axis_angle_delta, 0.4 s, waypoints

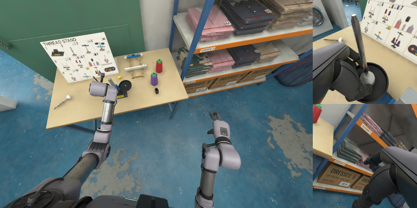R 407 -291 119, 42 -6 -90, 90 -4 42, 96, tips 15 -12 123, 26 105 124, 5 106 125, -11 40 66, -27 38 59. L 545 437 109, 46 -7 -89, 3 -100 9, 12, tips 12 -28 123, 22 -67 125, 5 -43 70, -11 -40 62, -27 -38 56. Base. Head 9 67. Camera 218 9 738, 39 6 -92, 16 -99 0

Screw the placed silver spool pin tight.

right position: 0.1 0.1 0.0; rotation: -0.56 -0.39 -0.73 0.1; thumb: 0.0 0.0 0.1; index: 0.0 0.0 0.0; middle: 0.0 0.0 0.0; ring: 0.0 0.0 -0.1; little: 0.0 0.0 0.0
left position: 0.1 0.5 0.1; rotation: 0.01 -0.02 -1.00 44.4; gripper: 0.0; thumb: 0.7 -2.0 -0.6; index: -0.2 2.1 -0.7; middle: 0.0 0.0 -0.5; ring: 0.0 -0.1 -0.5; little: 0.0 -0.1 -0.3
base: 0.0 0.0 0.0
